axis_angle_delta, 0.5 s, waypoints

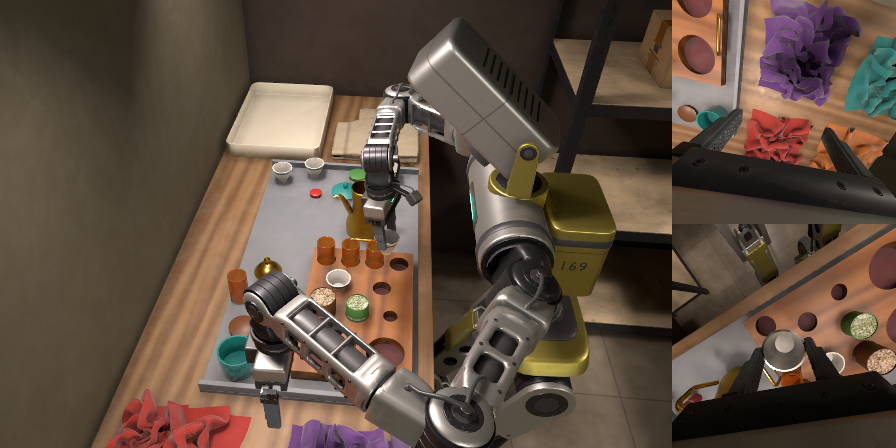R 265 -149 158, -14 4 -99, 30 95 -1, 56. L 420 340 252, 0 0 -100, 0 100 0, 110. Base. Camera 274 881 1063, 8 -76 -65, -99 -10 0

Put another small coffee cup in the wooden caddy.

right position: 0.3 5.2 -7.5; rotation: 0.10 0.00 1.00 2.1; gripper: 5.1
left position: 0.0 0.0 0.0
base: 0.0 0.0 0.0
